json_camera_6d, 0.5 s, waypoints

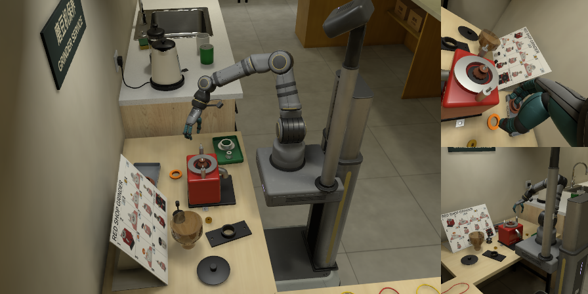R -112 -54 1712, 0 78 62, -64 48 -60, 40, tips 12 13 104, 20 66 105, 5 65 105. Base. Camera 1252, -1 -78 -62
{"arm": {"position": [-0.112, -0.054, 1.712], "rotation": [0.772, 0.395, -0.498, -0.636, 0.480, -0.604], "gripper": 0.040, "thumb": [0.012, 0.013, 0.104], "index": [0.020, 0.066, 0.105], "middle": [0.005, 0.065, 0.105]}, "base": [0.000, 0.000, 0.000]}

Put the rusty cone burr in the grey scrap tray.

{"arm": {"position": [-0.086, -0.028, 1.638], "rotation": [0.358, 0.574, -0.736, -0.934, 0.233, -0.272], "gripper": 0.039, "thumb": [0.012, 0.013, 0.104], "index": [0.020, 0.065, 0.105], "middle": [0.005, 0.065, 0.105]}, "base": [0.000, 0.000, 0.000]}
